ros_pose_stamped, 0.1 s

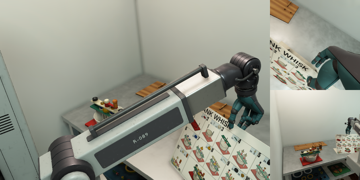R 598 -104 1123, -48 5 -88, 87 -9 -48, 37, tips 15 22 122, 24 74 123, 6 73 122, -8 32 78, -18 32 71. Base. Camera -44 -593 1701, 42 78 -47, 84 -53 -11
pose: {position: {x: 0.5981, y: -0.1045, z: 1.1230}, orientation: {x: -0.720, y: -0.649, z: 0.166, w: 0.182}}
gripper: {position: 0.0366}
thumb: {thumb_x: 0.0151, thumb_y: 0.0216, thumb_z: 0.1219}
index: {index_x: 0.0239, index_y: 0.0736, index_z: 0.1230}
middle: {middle_x: 0.0062, middle_y: 0.0728, middle_z: 0.1224}
ring: {ring_x: -0.0082, ring_y: 0.0315, ring_z: 0.0784}
little: {little_x: -0.0183, little_y: 0.0322, little_z: 0.0707}
base: {forward: 0.0000, left: 0.0000, turn_left: 0.000}

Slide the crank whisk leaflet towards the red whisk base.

pose: {position: {x: 0.5943, y: -0.1039, z: 1.1156}, orientation: {x: -0.720, y: -0.649, z: 0.166, w: 0.181}}
gripper: {position: 0.0368}
thumb: {thumb_x: 0.0151, thumb_y: 0.0215, thumb_z: 0.1219}
index: {index_x: 0.0238, index_y: 0.0736, index_z: 0.1230}
middle: {middle_x: 0.0070, middle_y: 0.0728, middle_z: 0.1230}
ring: {ring_x: -0.0082, ring_y: 0.0314, ring_z: 0.0782}
little: {little_x: -0.0178, little_y: 0.0323, little_z: 0.0708}
base: {forward: 0.0000, left: -0.0001, turn_left: 0.000}
